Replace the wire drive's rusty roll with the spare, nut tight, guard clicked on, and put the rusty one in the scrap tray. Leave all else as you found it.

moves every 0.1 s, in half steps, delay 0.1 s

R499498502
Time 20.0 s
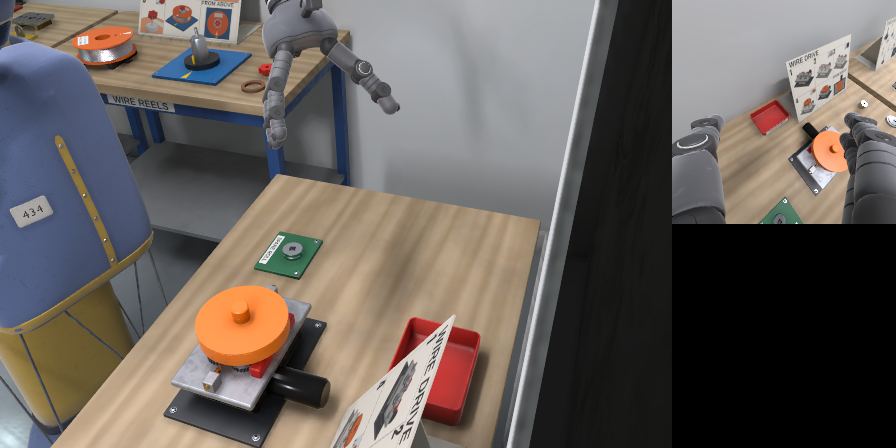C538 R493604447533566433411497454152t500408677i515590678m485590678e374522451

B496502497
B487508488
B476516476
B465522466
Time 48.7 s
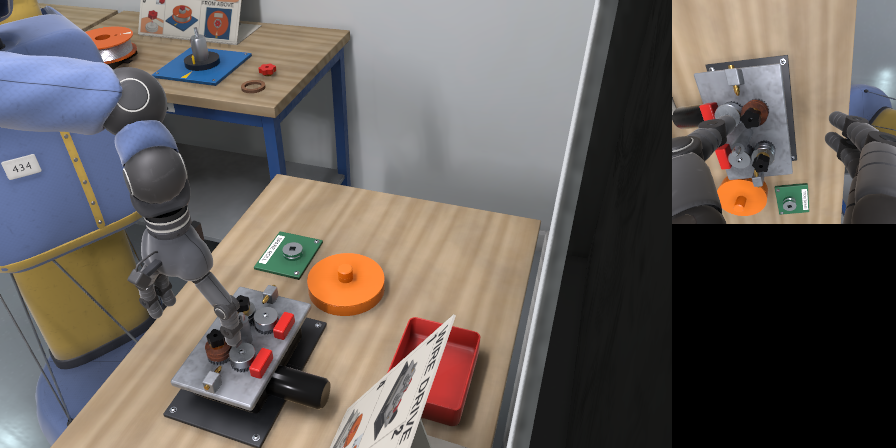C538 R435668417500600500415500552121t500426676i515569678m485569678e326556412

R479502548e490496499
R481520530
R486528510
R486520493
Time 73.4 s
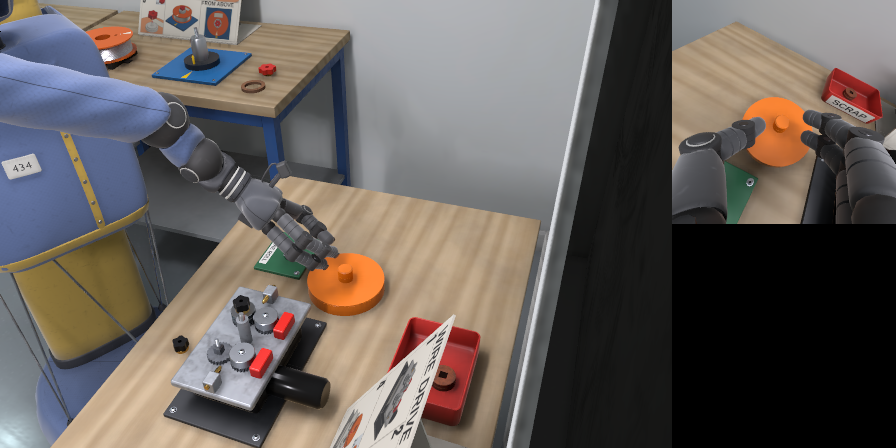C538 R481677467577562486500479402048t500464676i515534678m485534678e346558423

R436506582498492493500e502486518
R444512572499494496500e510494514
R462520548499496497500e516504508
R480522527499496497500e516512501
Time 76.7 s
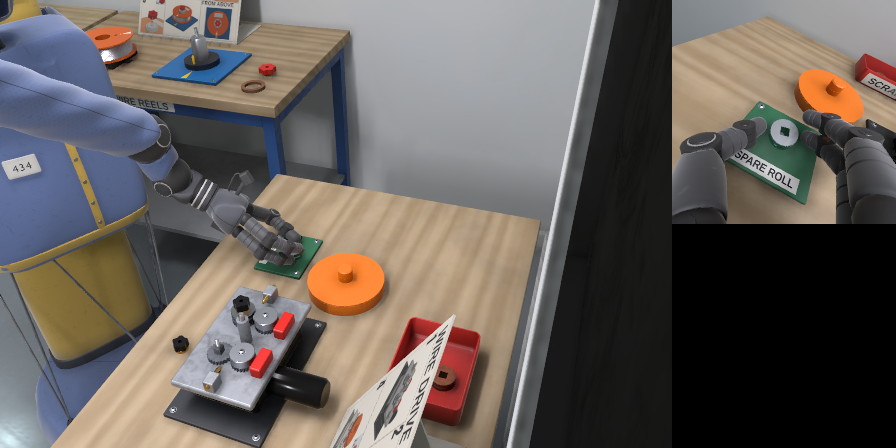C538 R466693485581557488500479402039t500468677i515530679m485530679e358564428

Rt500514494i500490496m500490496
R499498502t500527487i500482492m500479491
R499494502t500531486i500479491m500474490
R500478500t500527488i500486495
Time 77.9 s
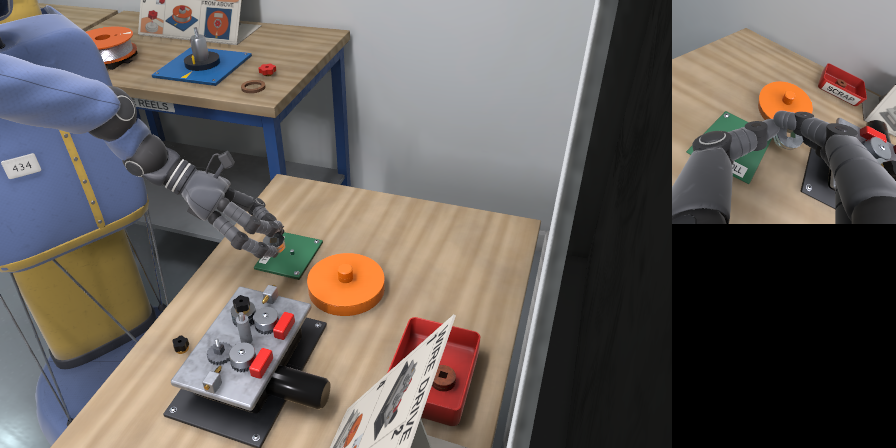C538 R460671464580557482494478403011t500483672i515496667m485535679e328552417

R471462405500508500500t500521491i500504502m500461486e412504455
R471462405500510500500t500519492i500505502m500463487e413506457
R472462404500510500500t500516494i500505503m500465489e416508463
R472462404497510501500t500515494i500505502m500465488e417510465
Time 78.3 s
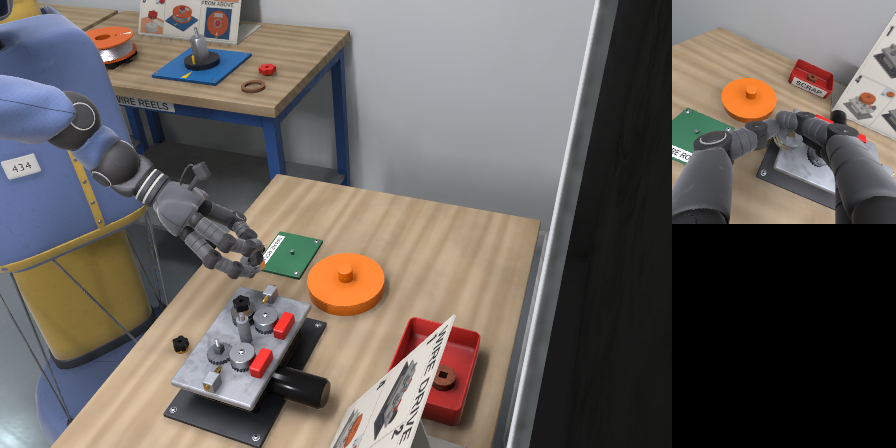C538 R453663442579557478488478403014t500482674i515501669m485535680e308552408

R473462406497508501500t500514495m500463487e419510470
R471472405500508500500t500513495i500503501m500469490e423514471
R471484405500510500500t500512495i500503501m500470490e433522468
R477516420498508499500t500512496i500504502m500472491e457536464
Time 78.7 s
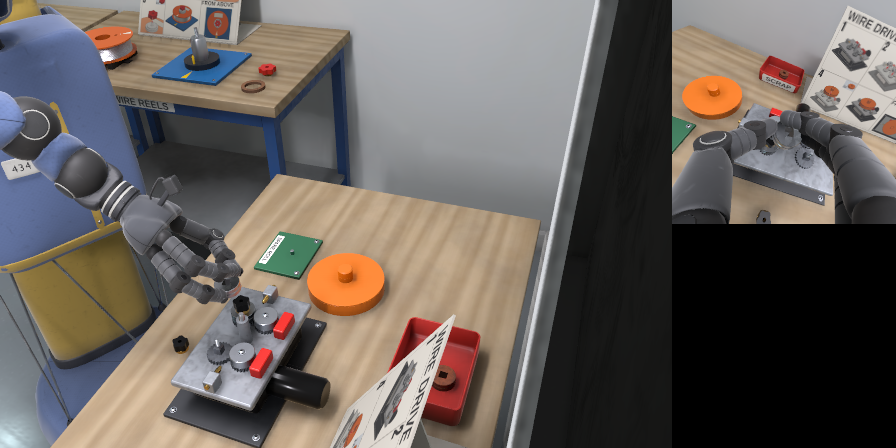C538 R446657420577557473482478404017t500479675i515505671m485533679e292555403

R483548439498506499500t500512496m500469490e481544464
R491552470t500514495i500500501m500468489e500540470
R496538492m500470489e508528482
R499518504t500514495i500500501m500474491
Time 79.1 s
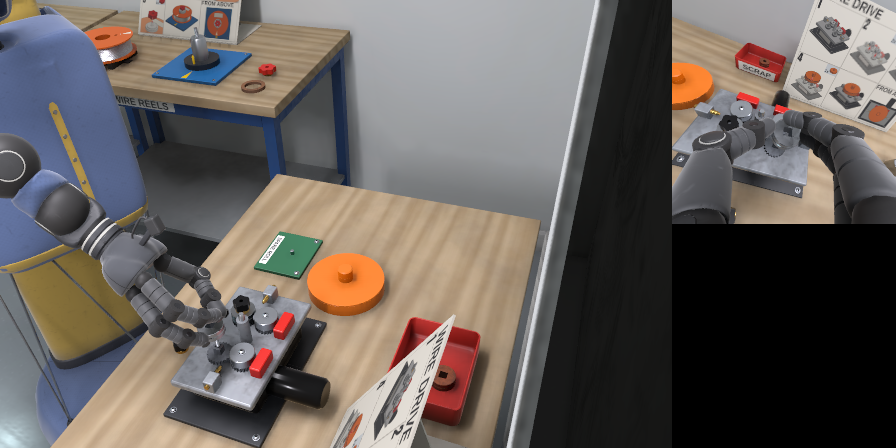C538 R443666408576557470479478405020t500477676i515508673m485531679e290562397

Rt500512496i500502501m500476492
Rt500510497i500504501m500477493
Rt500508497i500505501m500479493
Rt500507498i500504501m500480494
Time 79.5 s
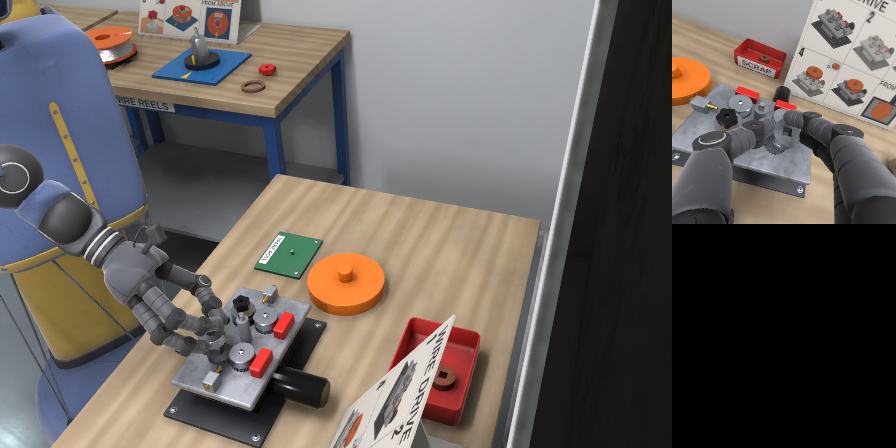C538 R443668409576557470479477405021t500477676i515510674m485531679e291562397

Rt500508498m500479494
Rt500515495i500498499m500475492
Rt500518493i500496498m500475491
Rt500518494i500496499m500476492
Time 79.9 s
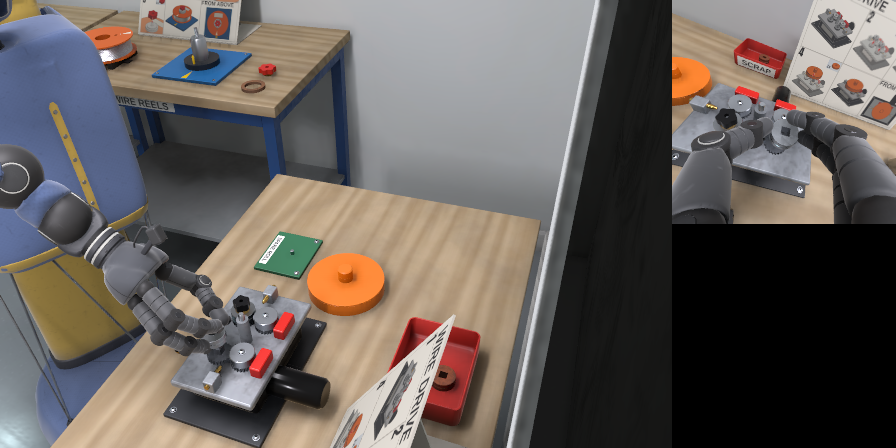C538 R443668409576557469479477405023t500474677i515511674m485529679e291562397

Rt500516494i500498500m500477492
R502498505500502500500m500477493
R506498506499506502500t500515495i500501500m500478493
R506506506499508502500t500514495i500502500m500479493
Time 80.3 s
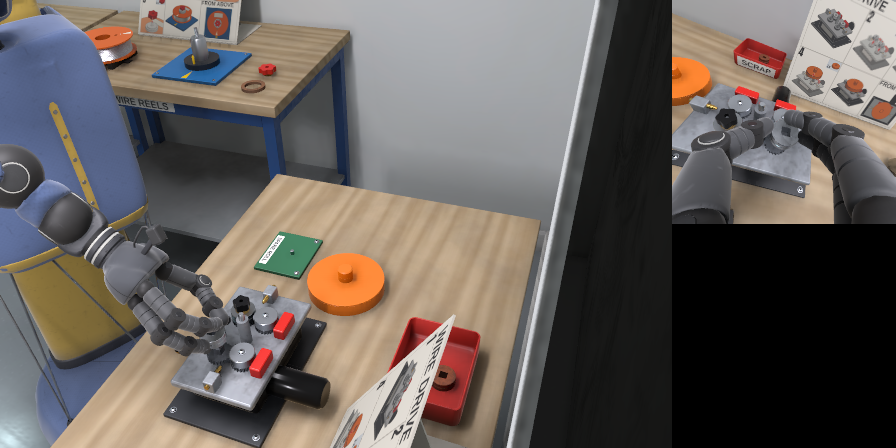C538 R443668409576557469478478405022t500475677i515509674m485529679e293561398

R504518508t500513496i500502501
R501526504i500502501
R499524502m500477492
R499518502
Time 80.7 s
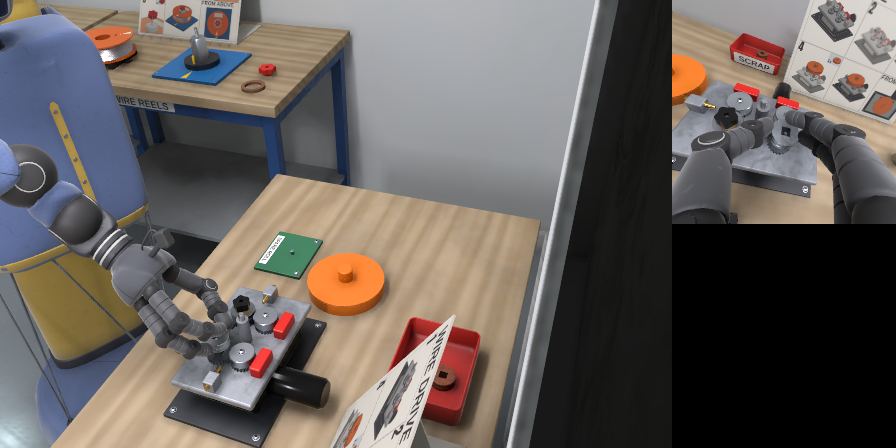C538 R444672409574558466475477406023t500475677i515511674m485529679e297563397

R499516504m500479493
R501512504
hold
hold
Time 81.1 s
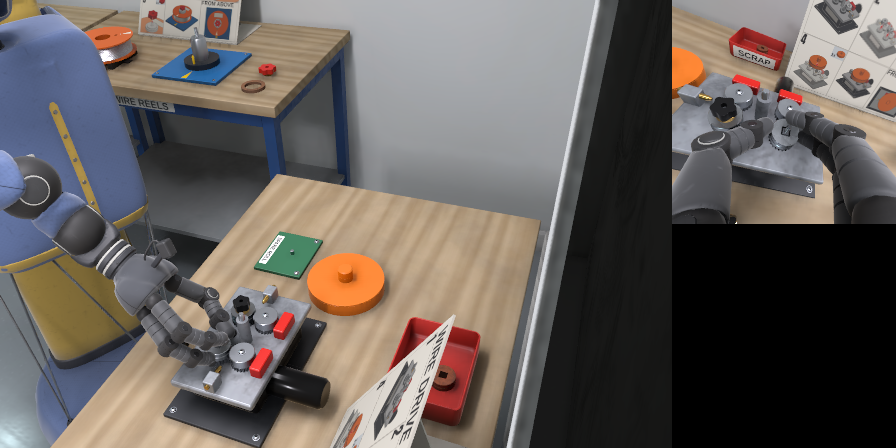C538 R444676409575557466475477406023t500475677i515511675m485529679e298565396

Rt500509497m500485496
Rt500503499m500495499
Rt500499500i500501500m500501500
Rt500498500i500502500m500502500
Rt500497500i500504500m500503500
Rt500496500i500505501m500503500
Rt500492499i500516502m500506499
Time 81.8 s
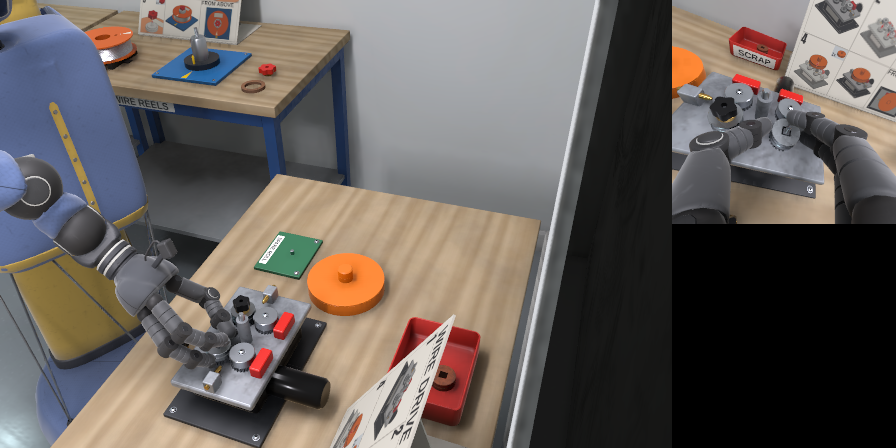C538 R444676409575558466475477406029t500472677i515514675m485533679e298565396

Rt500494499i500516502m500503499
Ri500513502m500499499
Ri500507502m500497500
Rm500497500
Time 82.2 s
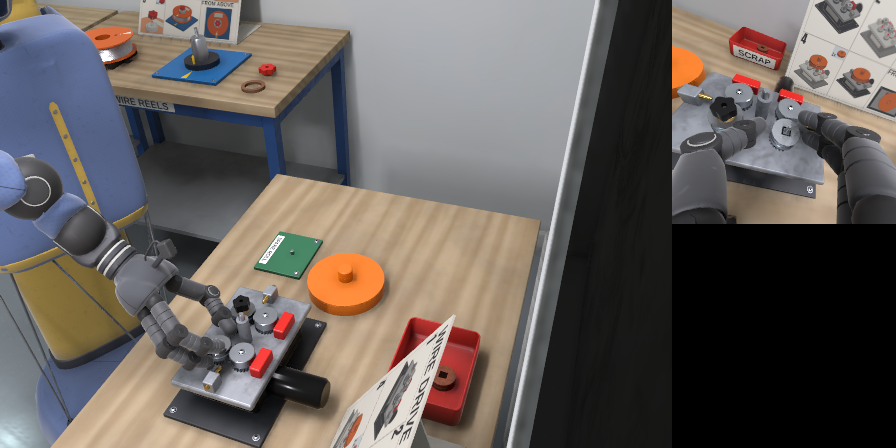C538 R444676409575558466475477406045t500465676i515530677m485535678e298565396

hold
R499494502i500501500
R499478502e492490506
R499458504e485476514
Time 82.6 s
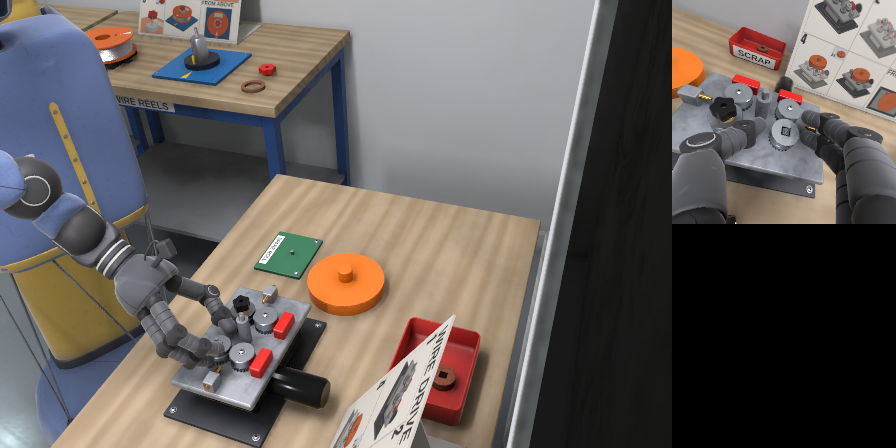C538 R444674409575558466475477406045t500465676i515532678m485533678e297564397

R497428508503502503500e476460526
R494412511507506511500e472444537
R480432521517512525500e494436553
R467470533527520539500e520438558
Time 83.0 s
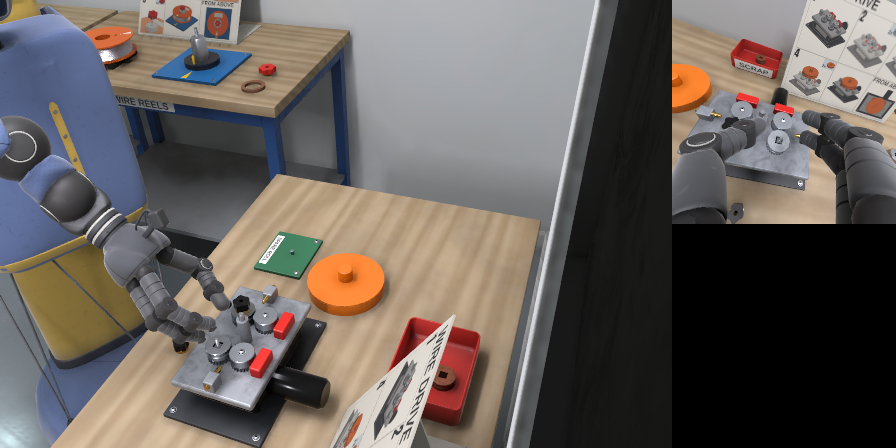C538 R441660411568566468473481406045t500465676i515533678m485533678e293552405

R461514539533526545500e545460547
R459548539534528550500e564484530
R457566538536526550500e575504515
R457568538536526550500e576516505
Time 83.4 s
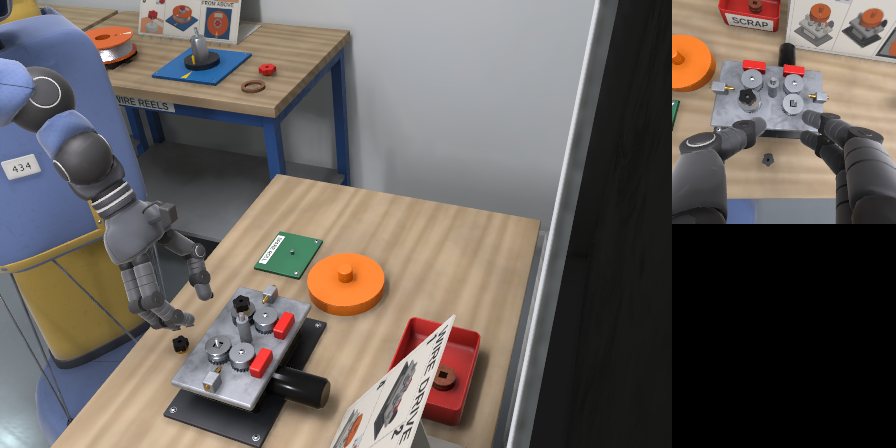C538 R432669419536591478459494409045t500465676i515533678m485533678e304547412

R460566537534526548500e578528499
R464562536531524545500e576536494
R473548529524518534500e560534493
R481532519517512525500
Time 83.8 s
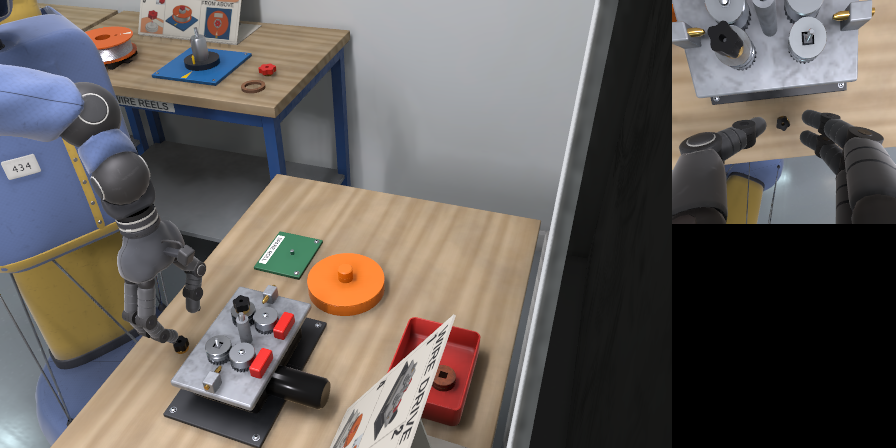C538 R423682427506600496445500416045t500465676i515533678m485533678e318552412

R490514511
hold
hold
hold
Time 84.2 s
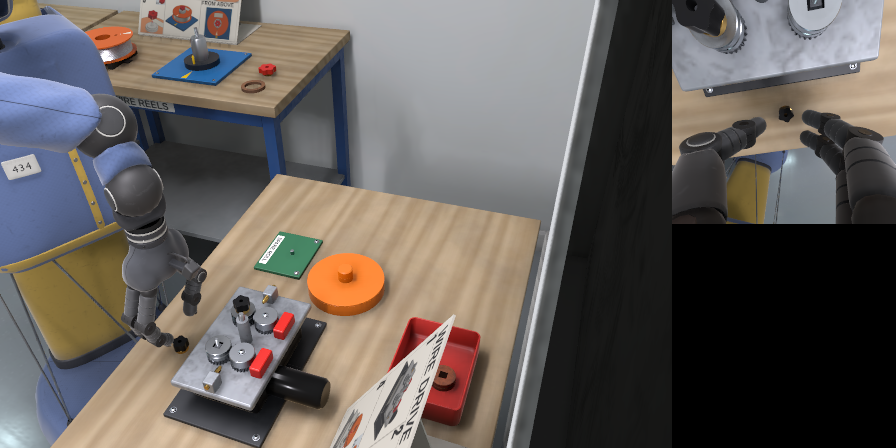C538 R422684428500600500443500418045t500465676i515533678m485533678e321554412

hold
R499514502t500504500i500495500m500495500
R499528502
R501538503500498500500t500504500m500495500
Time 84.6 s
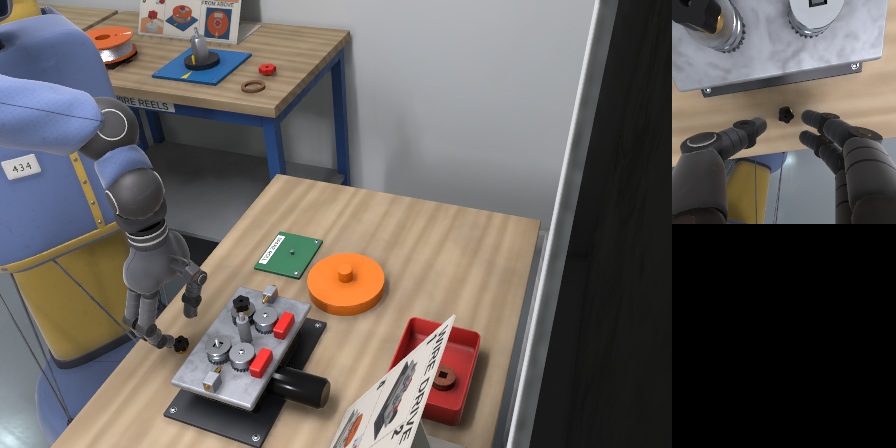C538 R422687428500600500444500417039t500468676i515529678m485530678e322556411

R501542503t500503499i500497499m500497499
R501536503t500514496i500489497m500489497
R501524503500500500500t500503499i500497499m500497499
R499512504t500510497i500492498m500492498
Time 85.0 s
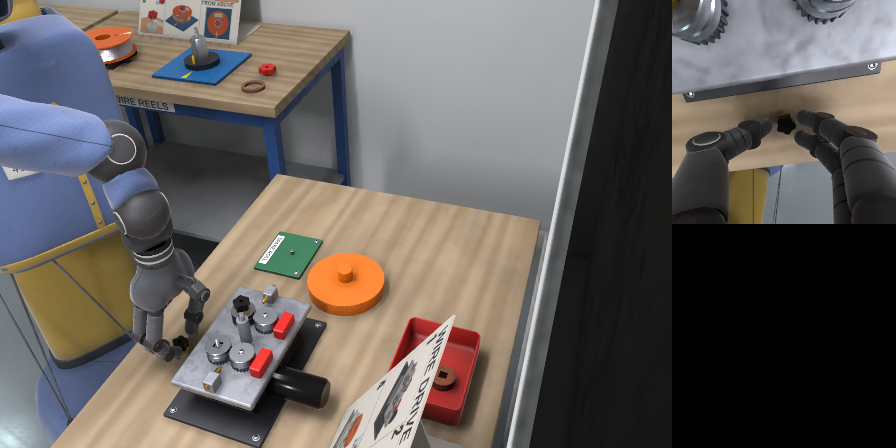C538 R422695428500600500444500417023t500477674i515522676m485522676e325560408

Rt500494503i500506502m500505502
Ri500506502
hold
R501498503
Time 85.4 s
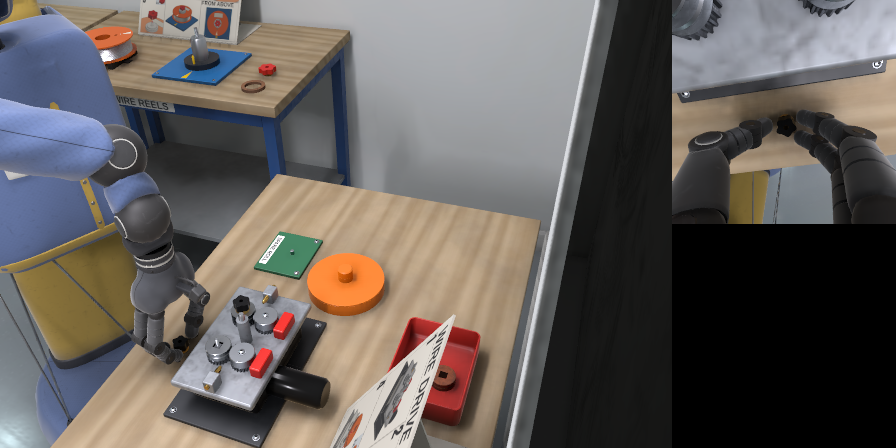C538 R422696428500600500444500417033t500472677i515527678m485526678e325561408

hold
Rm500501500
hold
Rt500505500i500496500m500496500
Ri500495500m500495500
Rt500506500i500495500m500495500
Rt500506500i500495500m500495500
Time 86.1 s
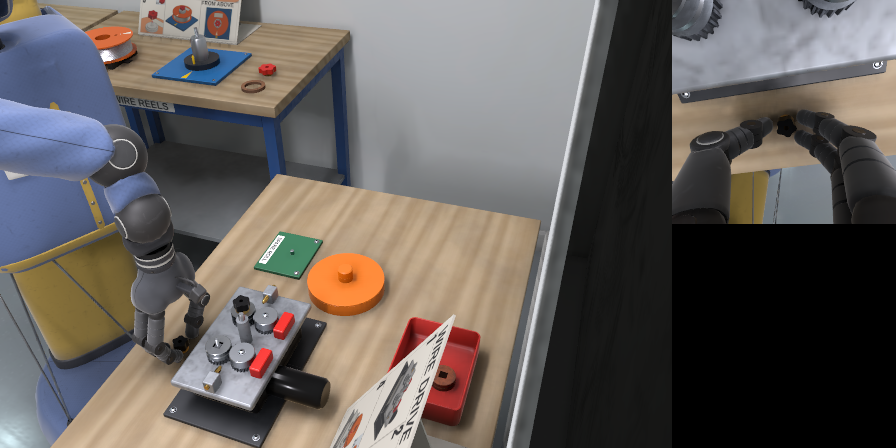C538 R422696428500600500444500417026t500476677i515524678m485524678e325561408

Rt500505500i500495500m500495500
Rt500506500i500495500m500495500
Rt500505500i500495500m500495500
Rt500501500i500495500m500495500
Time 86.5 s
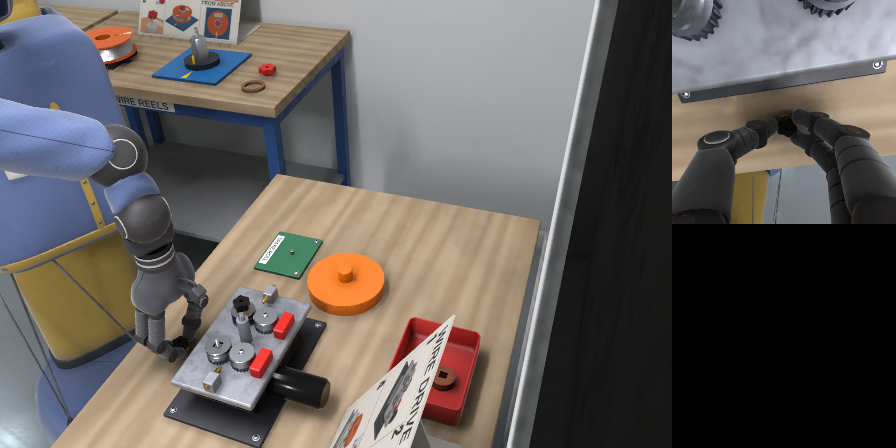C538 R422696428500600500444500417014t500482677i515519678m485518678e325561408

Rt500503499i500497499m500498499
Rt500509496i500494497m500495497
Rt500514494i500491496m500492496
Rt500515494i500490496m500490496
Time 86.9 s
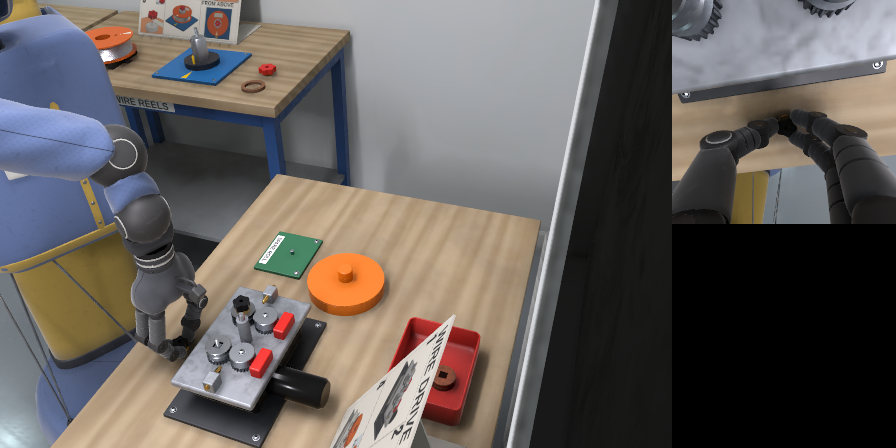C538 R422696428500600500444500417011t500483676i515517678m485517678e325561408

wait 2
Rt500513495
hold
R501494503
R501478503
R502458501
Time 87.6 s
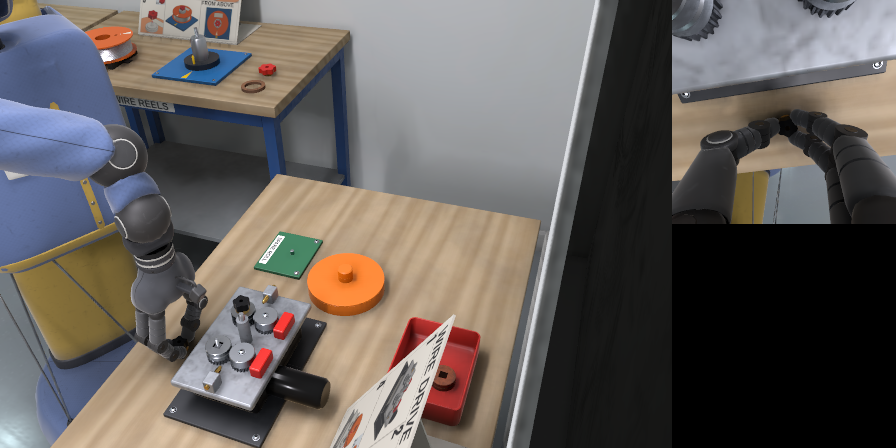C538 R422695428500600500444500417010t500484676i515517678m485517678e324560408

R514440490500496500500e495470521
R528428480500490500500
R540420469500488500500
R548420464500486500500
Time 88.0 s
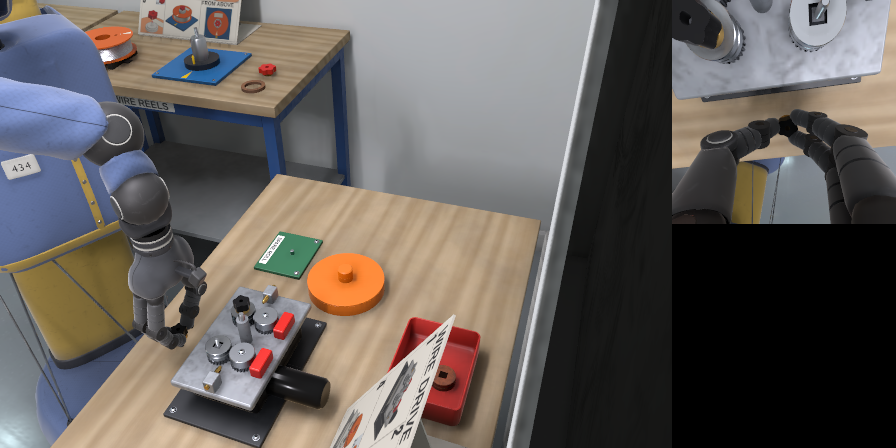C538 R426682424500600501448501414010t500484676i515517678m485517678e323552414

R554420459498484499500
R555422456497482501500
R558432454497482501500
R557450456498482499500
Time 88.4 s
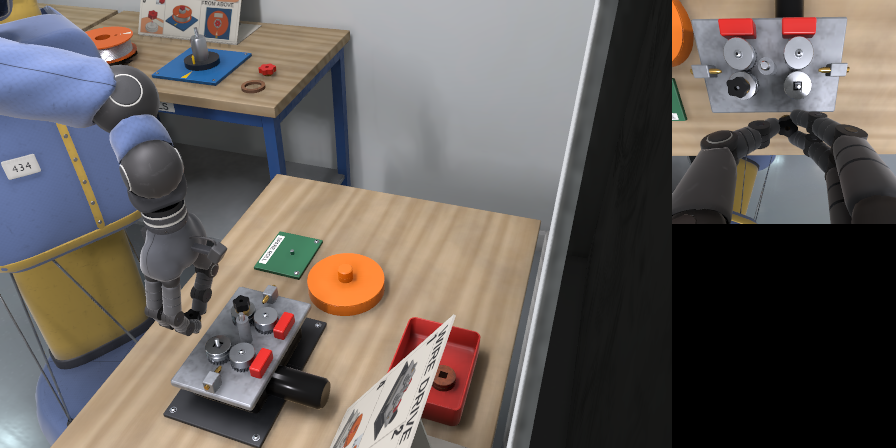C538 R438665414500600500459500409010t500484676i515517678m485517678e331547423

R540486469498488499500
R518516485498494499500
R504518499
R499504502
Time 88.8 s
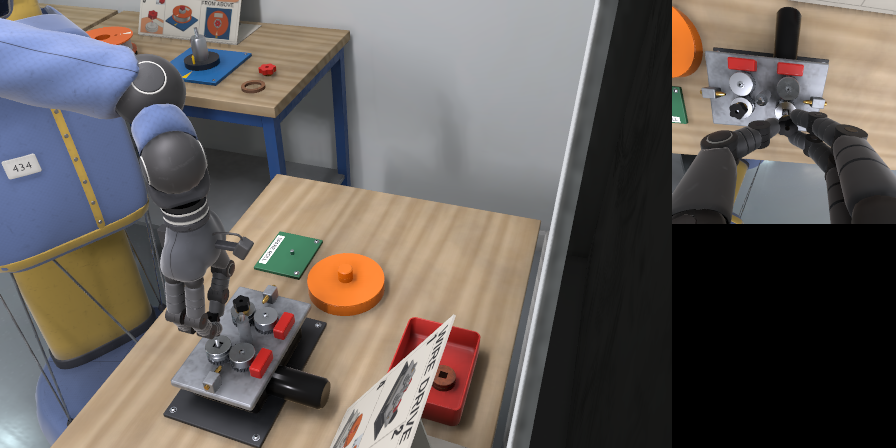C538 R445664408499600500467500406010t500484676i515517678m485517678e336548425

hold
R501498504
hold
hold
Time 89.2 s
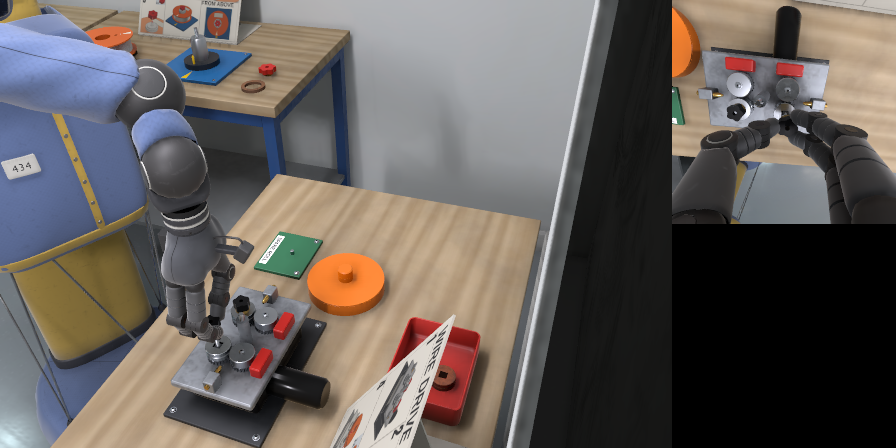C538 R445664408500600500467500406010t500484676i515517678m485517678e336548425

hold
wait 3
R499496504
hold
hold
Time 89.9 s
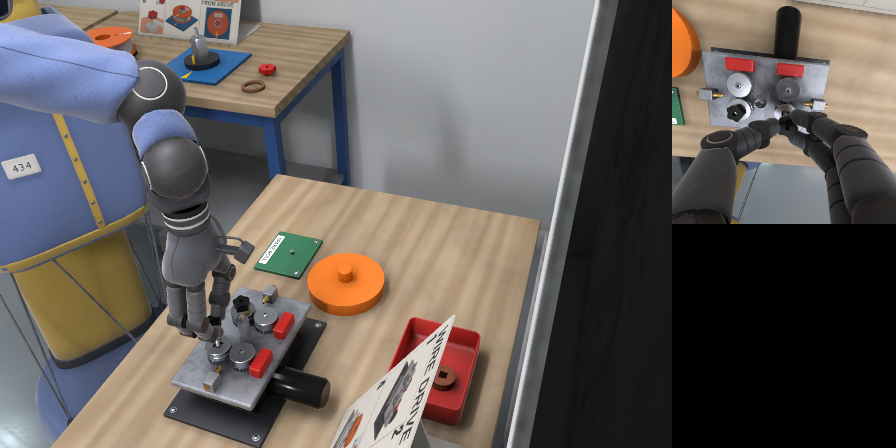C538 R445664408500600500467499406010t500484676i515517678m485517678e335548425

hold
R501510504
R501522504
R501524504
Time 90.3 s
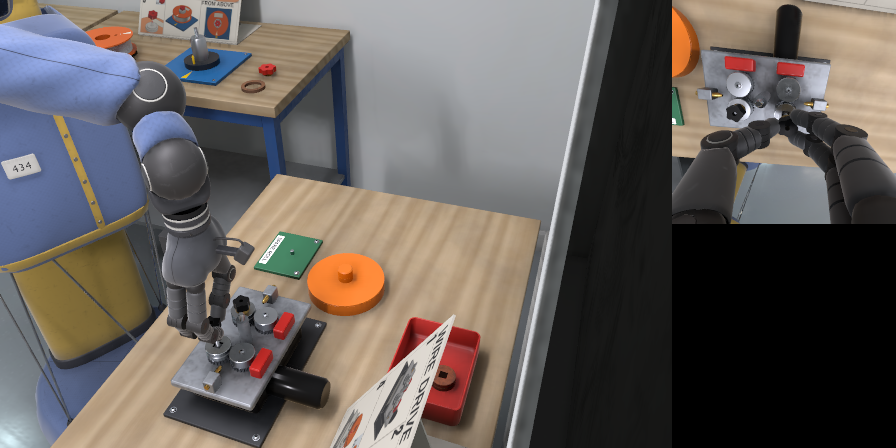C538 R445666409500600499467499406010t500484676i515517678m485517678e336549424

R501518503
R501514503
R499512504
R499512504
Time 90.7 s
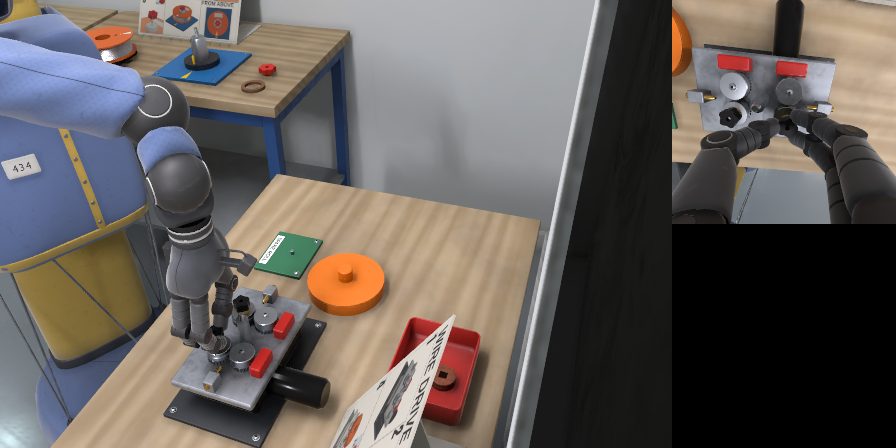C538 R445670409500600499467499406010t500484676i515517678m485517678e336551423

R501510503
hold
R499500502
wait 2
R501500503500524500500
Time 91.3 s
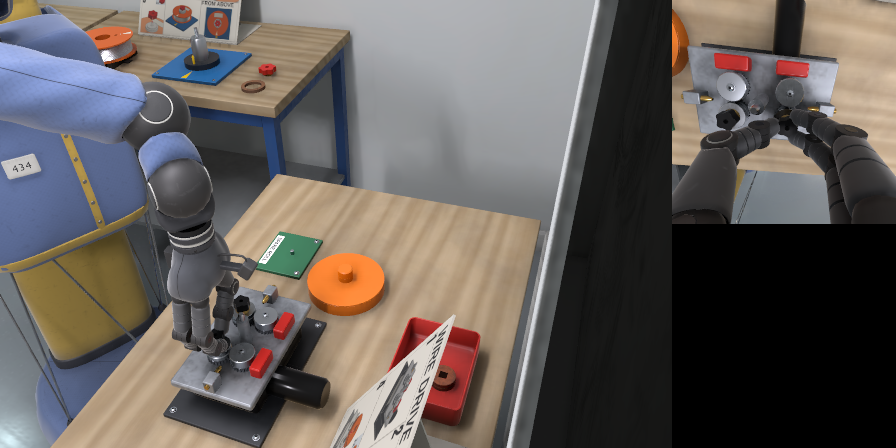C538 R445671409500600499467499406010t500484676i515517678m485516677e337552422

R501500503500552500500
R502500501500578500500e502528475
R502500501500592500500
R502500501500600500500
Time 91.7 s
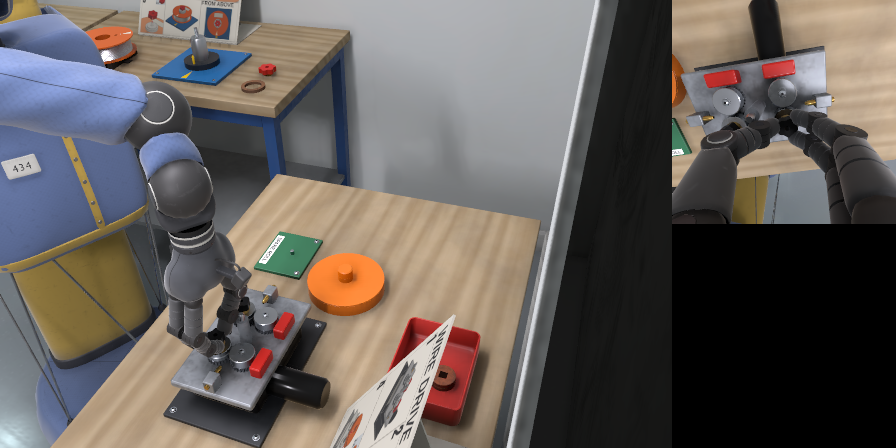C538 R445671409500600500430500429010t500485676i515517678m485517678e336557417

R504504499499602502500t500512495i500488496
R504504499498604506500
R502502501498602506500
R500502500499602502500e509532480
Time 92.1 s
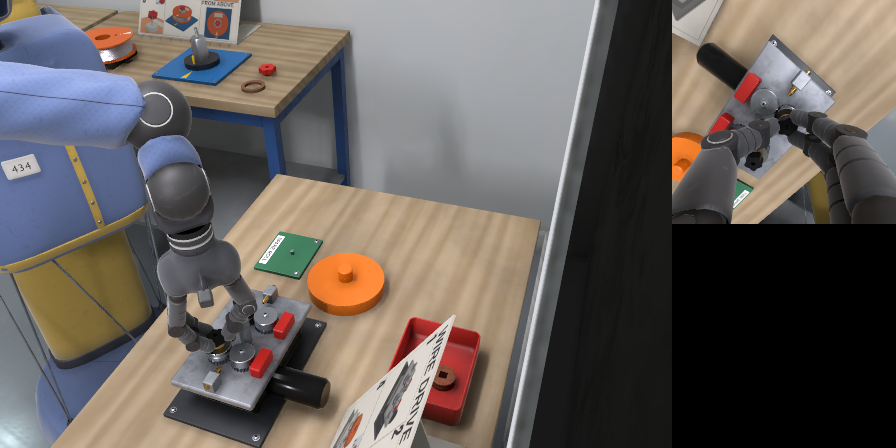C538 R445671408501600500400501495010t500484677i515517678m485516677e336565410

R500502500497602501500
R498500499497600501500
R498502499500598500500e505530480
R497502501500586500500e504502501
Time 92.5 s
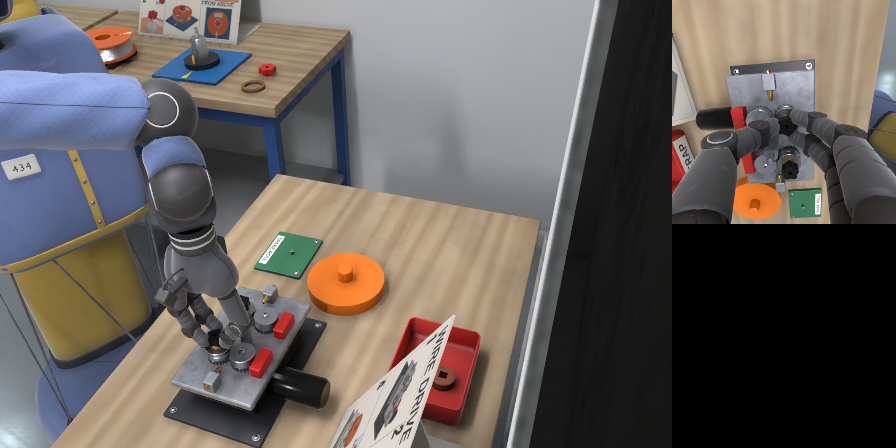C538 R445671407500600500424500565010t500484677i515517678m485516677e336570406

R497500501499566502500e506476521
R499500504499536502500t500513494i500489496m500492498
Re502496505
R499500502500502500500
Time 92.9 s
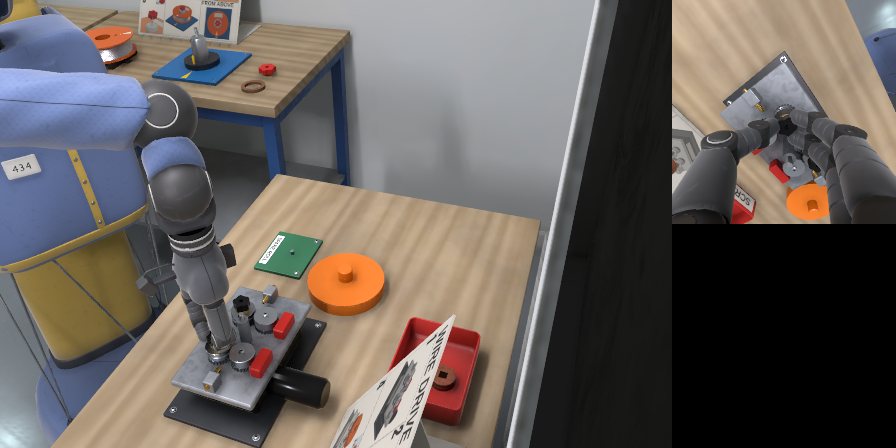C538 R445671407500600500455500589010t500483677i515516678m485516677e336566410

hold
R499500504t500510496i500492497m500494498
R497500508t500503499i500497499m500498499e501496503
R494494513t500499500i500501500m500501500e499486510
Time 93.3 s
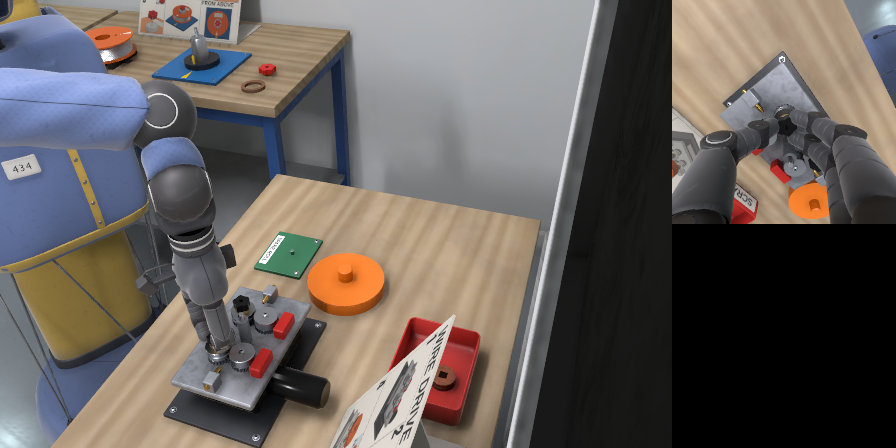C538 R445671407500600500455500589011t500482677i515516678m485515677e336565410

R492482518t500499500i500503500m500503500e495474520
R490470522t500499499i500504500m500504500e492472518
R488456523t500501498i500505500m500505500e490474516
R485454525500496500500t500495497i500512500m500512500e487476513
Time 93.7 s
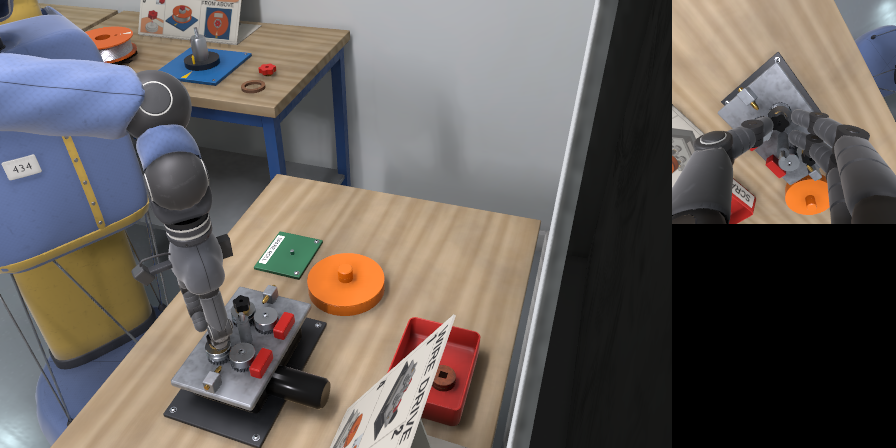C538 R443666411500600500455500589020t500477677i515520678m485519677e334559414

R480470516500470500500t500483499i500519500m500519501
R473488510502442501500t500476500i500524500m500525501
R468494506502428501500t500474500i500526500m500527500e473486499
R470492507501432498500t500474500i500527500m500528500e473488497
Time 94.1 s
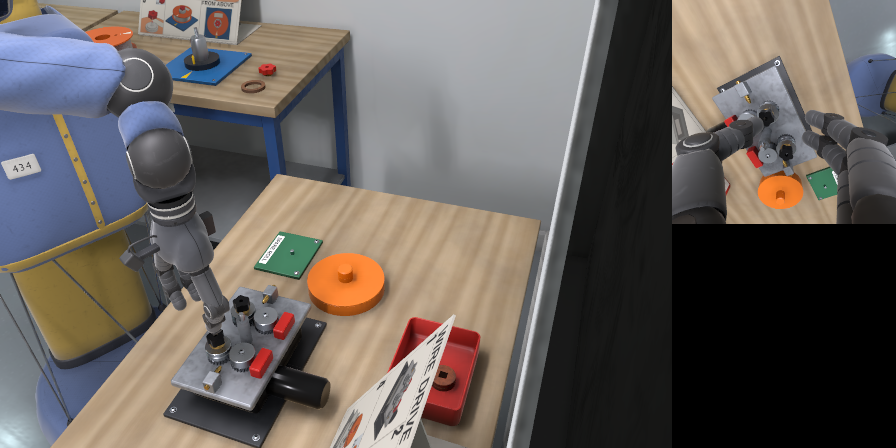C538 R438662413500600500426500567070t500453677i515545678m485545678e328553415

R481494506500458500500t500476500i500525500m500525500e484494497
R494496504500484500500i500516500e499500497
hold
hold
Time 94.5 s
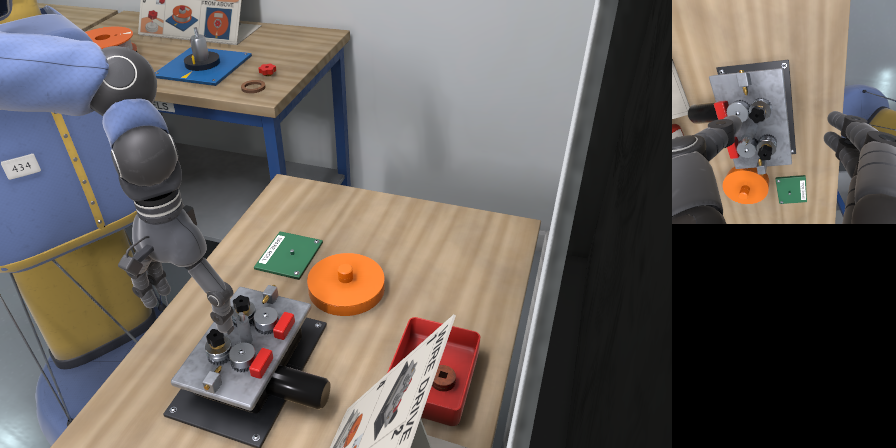C538 R435662413500600500414500551117t500430677i515569678m485569679e325552415

hold
hold
hold
hold
R503504510
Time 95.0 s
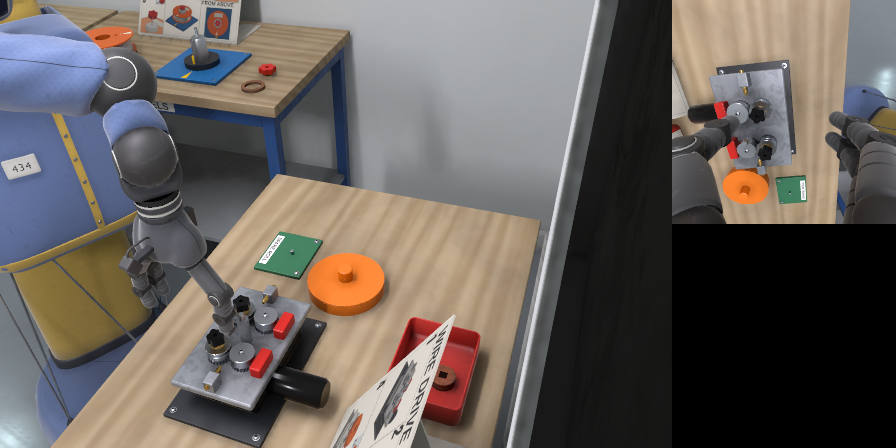C538 R435662413500600500414500552118t500429677i515569678m485570678e325552415

R506514519
R507522522
R508526520
R504532508
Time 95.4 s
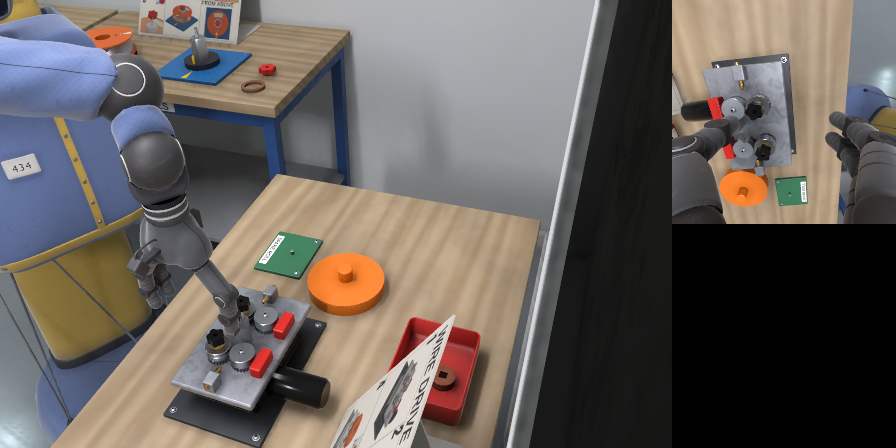C538 R437667417500600500414500552118t500429677i515569678m485570678e328554414

R497532497
R484518490
R472504488
R468496487
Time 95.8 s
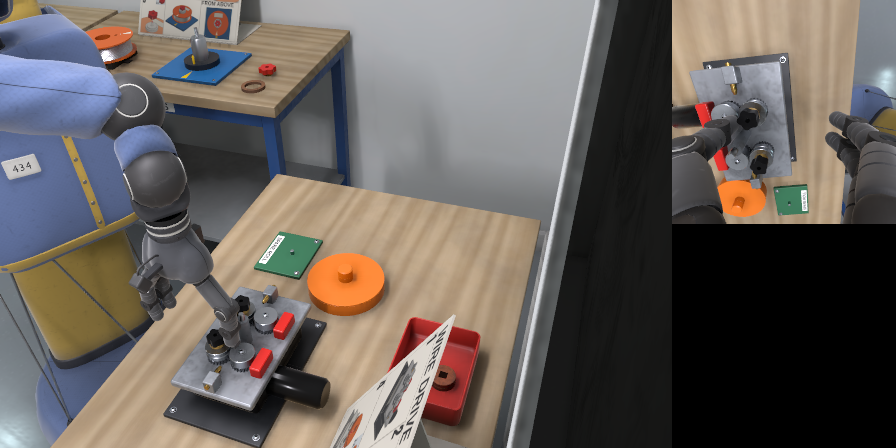C538 R434672415501600500414500552121t500426676i515569678m485570678e325557411

R468496487
R467496497t500505501
R468496508t500507501
R474496521t500510502e484496499
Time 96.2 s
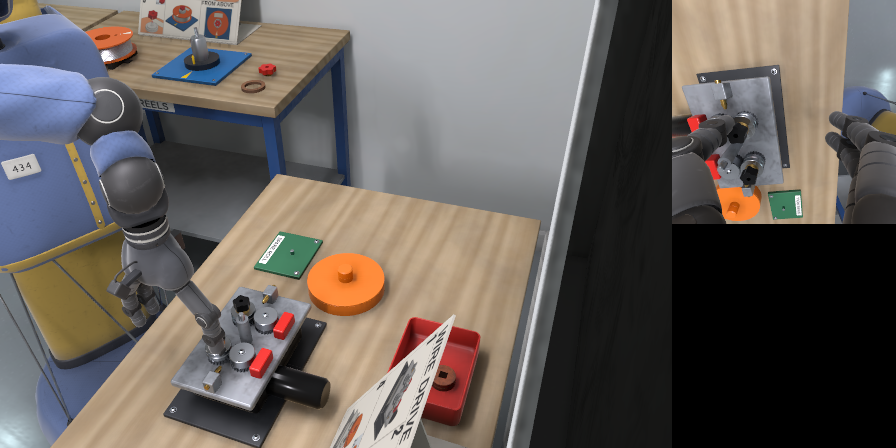C538 R427672413501600500415501552125t500422675i515569678m485570678e319556408

R485496533t500512502e495496502
R498496542t500512502e507498504
R513498547t500510501
R529498544t500506500
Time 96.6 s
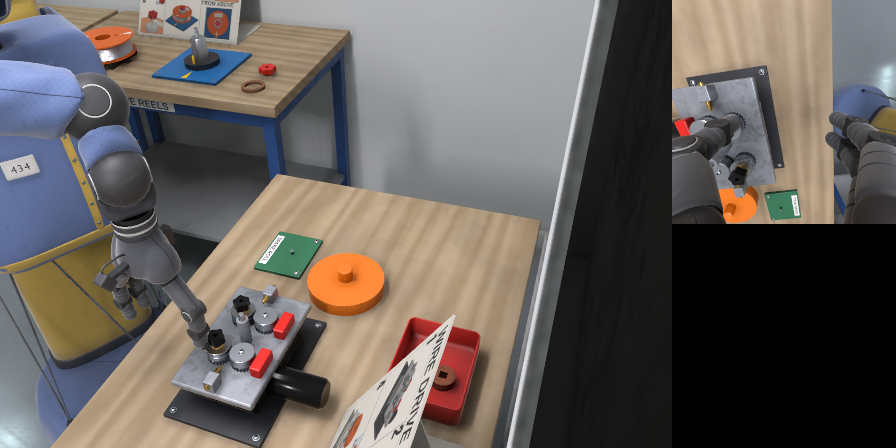C538 R425671419501600500416501555111t500436678i515569678m485570678e319555410

R531500527t500499500
R518492521t500496500
R504482518t500494500
R509472503t500494499
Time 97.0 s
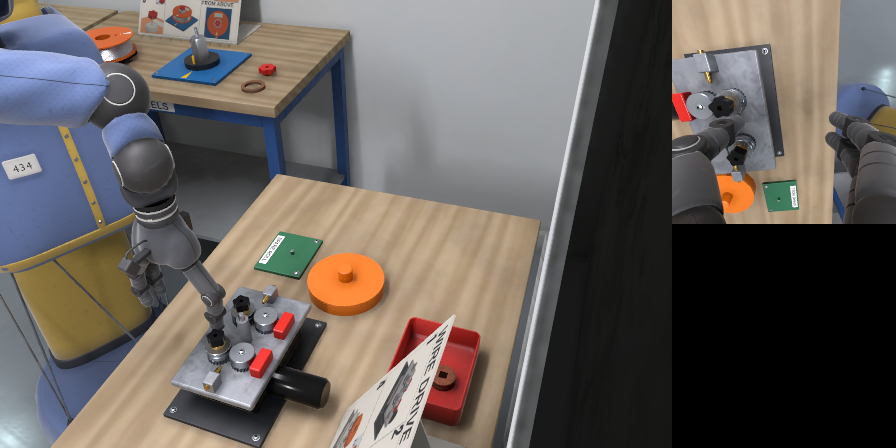C538 R430670424500600500415500552113t500434677i515569678m485570678e322554412

R524470485
R535486472
R536506470
R523524476t500499500
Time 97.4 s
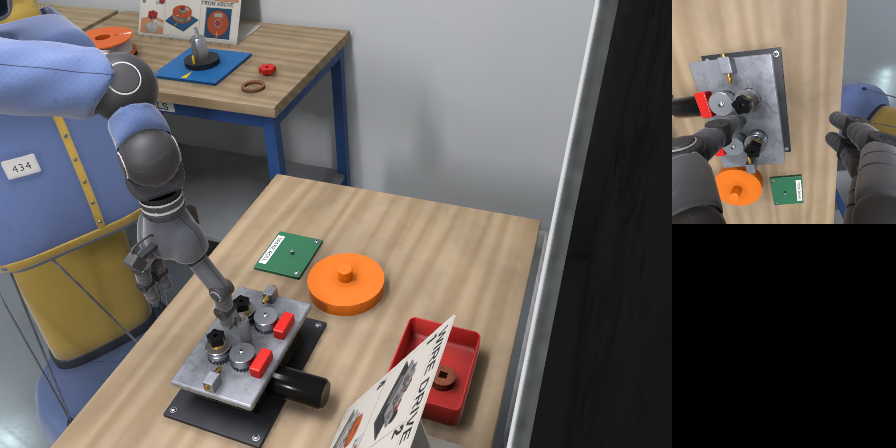C538 R436667418500600501414500552117t500430677i515569678m485570678e327555414

R503530486
R484518490e491508489
R472502490
R468496489
